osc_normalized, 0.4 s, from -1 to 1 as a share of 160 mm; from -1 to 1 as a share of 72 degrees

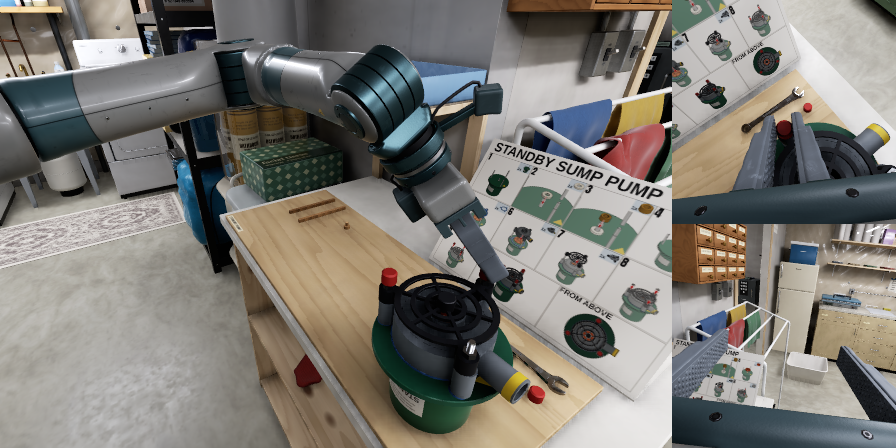R 520 -382 537, 98 19 -7, 18 -98 -3, 128. L 650 -81 219, 52 -29 -80, -48 -88 0, 19. Base. Camera 298 -293 491, 44 74 -50, 86 -52 -1

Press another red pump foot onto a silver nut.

[-0.003, 0.001, 0.002, 0.000, 0.000, 0.000, -1.00, -0.005, 0.001, -0.053, 0.000, 0.000, 0.000, 1.00, 0.000, 0.000, 0.000]
